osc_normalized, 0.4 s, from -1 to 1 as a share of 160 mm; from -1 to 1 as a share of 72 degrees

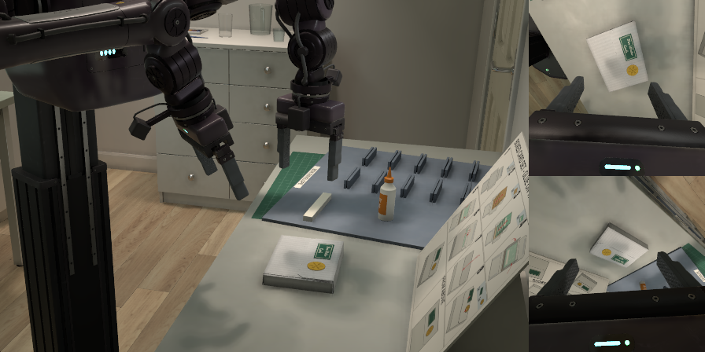R 380 -4 203, 14 36 -92, -93 36 0, 110. L 427 157 192, 0 0 -100, 100 8 0, 90. Base. Camera 1105 -743 600, -61 71 -36, 75 66 2

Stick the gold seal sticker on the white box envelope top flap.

done
